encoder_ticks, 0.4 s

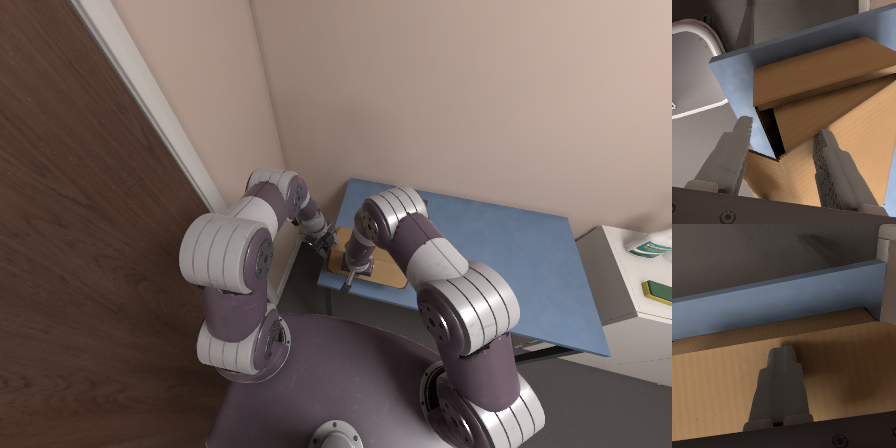R joints -39 45 36 88 104 -8 -65, 382 37 946, 20 -1 -98, 1 100 -1, 0. L joints 3 27 71 59 37 25 -153, 442 152 960, 7 -26 -96, 89 -41 17, 54. Torso joints 900. Base. Camera 12 19 1764, 55 14 -82, 24 -97 0
1599,2563,2455,3055,3236,1957,1305,0,2082,2354,2852,2714,2473,2337,307,54,900,0,0,2048

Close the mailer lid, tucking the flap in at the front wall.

1584,2493,2481,3095,3219,1948,1319,7,2082,2354,2852,2714,2472,2337,308,54,900,0,0,2048
